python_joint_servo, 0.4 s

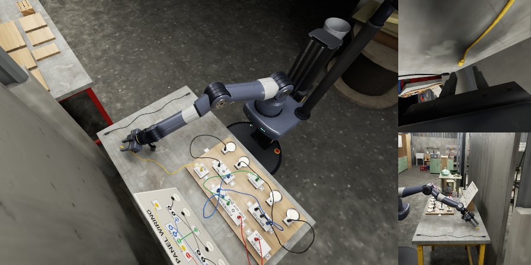R joints 15 83 27 -47 24 -124, 854 -273 41, 67 -48 -57, 58 82 0, 40. Torso joints 530. Base. Camera 841 326 1008, -32 -39 -87, -80 60 3
arm.servo_j([0.253, 1.448, 0.464, -0.812, 0.413, -2.160])
arm.gripper.move(0.040)
torso.move(0.530)
base.move(0.000, 0.000, 0.000)

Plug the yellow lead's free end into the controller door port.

arm.servo_j([0.257, 1.485, 0.410, -0.780, 0.423, -2.196])
arm.gripper.move(0.032)
